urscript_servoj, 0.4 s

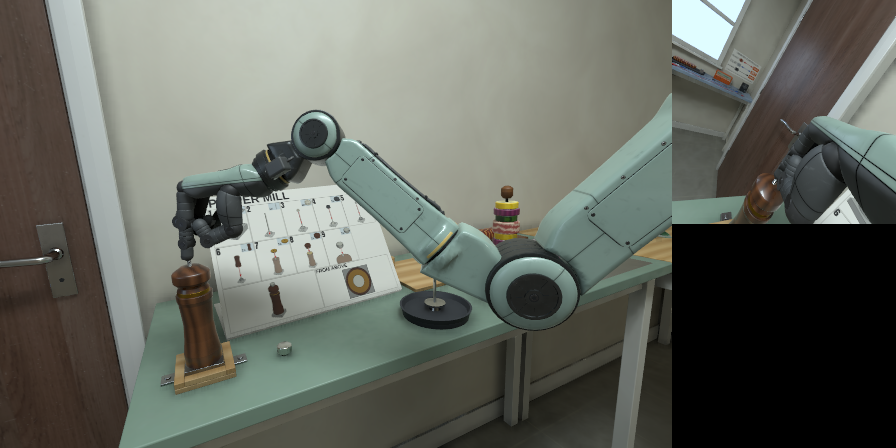R joints -4 35 98 13 -73 -3, 809 130 203, 37 20 -91, 89 19 41, 0, tips 27 53 97, 23 59 149, 8 53 90, -13 49 80. Torso joints 589. Base. Camera 404 488 325, 40 -90 -19, -92 -39 -6
servoj([-0.0770, 0.6139, 1.7069, 0.2215, -1.2676, -0.0538])
rq_move(255)
set_thumb([0.027, 0.053, 0.097])
set_index([0.023, 0.059, 0.149])
set_middle([0.008, 0.053, 0.090])
set_ring([-0.013, 0.049, 0.080])
set_torso([0.589])
set_base([0.000, 0.000, 0.0000])

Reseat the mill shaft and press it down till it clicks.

servoj([-0.0799, 0.6058, 1.6798, 0.2173, -1.2484, -0.0602])
set_index([0.023, 0.057, 0.149])
set_middle([0.007, 0.053, 0.090])
